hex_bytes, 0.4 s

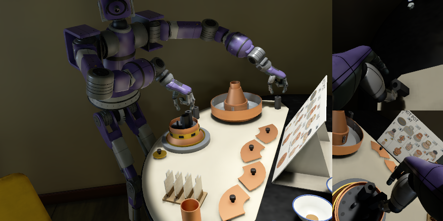R 12 529 1218, 0 100 0, 97 0 -24, 27, tips 14 18 124, 15 76 126, 6 43 74, -10 41 66. L 505 611 1468, 0 100 0, -99 0 15, 26, tips 15 -18 124, 15 -76 126, 6 -43 74, -10 -40 66. Base. Camera 712, -5 40 91, 99 14 0

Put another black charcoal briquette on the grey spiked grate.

7997EB82E7FD8008DCB88800800800800800800800800800800800800800800800800800800B9F800800800800800800800800800800800800800800800
